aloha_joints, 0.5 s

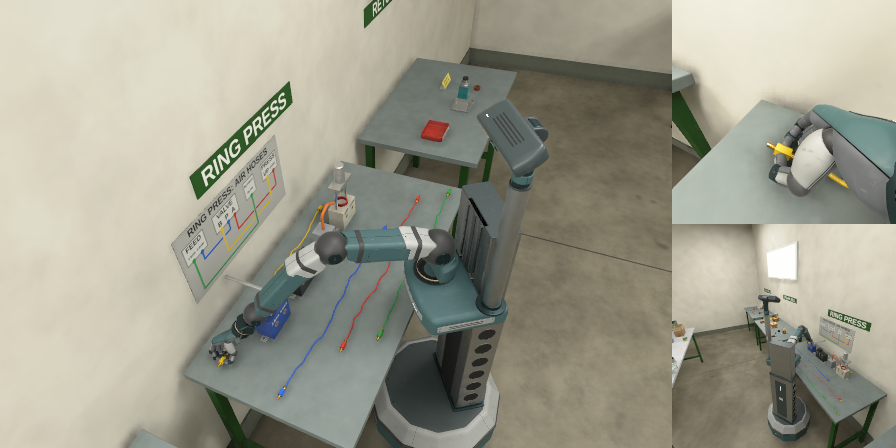R joints -2 69 68 1 47, 805 60 -2, 22 45 -87, 82 -56 -8, 3, tips 18 33 107, 19 57 108, 6 45 63. Torso joints 661. Base. Camera 477 1004 1473, -8 -71 -70, -98 17 -7
[-0.033, 1.196, 1.192, 0.019, 0.825, 0.03, 0.018, 0.033, 0.107, 0.019, 0.057, 0.108, 0.006, 0.045, 0.063, 0.661, 0.000, 0.000, 0.000]

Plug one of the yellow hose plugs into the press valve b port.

[-0.034, 1.050, 1.313, -0.004, 0.865, 0.00, 0.019, 0.045, 0.098, 0.023, 0.039, 0.095, 0.006, 0.046, 0.061, 0.661, 0.000, 0.000, 0.000]
